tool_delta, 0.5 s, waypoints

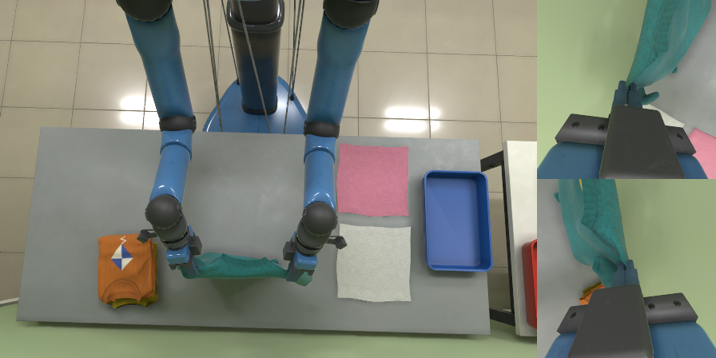R -188 1084 -51, 17 78 -60, -1 -61 -79, 3. L 67 1085 -63, -23 78 -59, -3 59 80, 6. Base. Camera 1452, 1 99 17, 100 -1 0

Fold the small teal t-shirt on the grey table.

R495567512499500500499 L501433512501500500498 B500500500
